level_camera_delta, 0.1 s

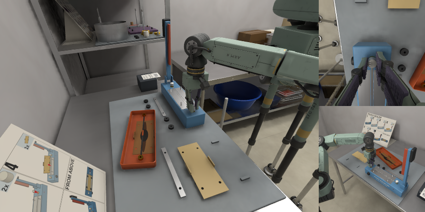R 120 376 560, 0 100 0, -96 0 -28, 17. Base. Camera 1281, -3 55 84, 100 6 0

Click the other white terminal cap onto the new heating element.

R500498500500500500483 B500500500
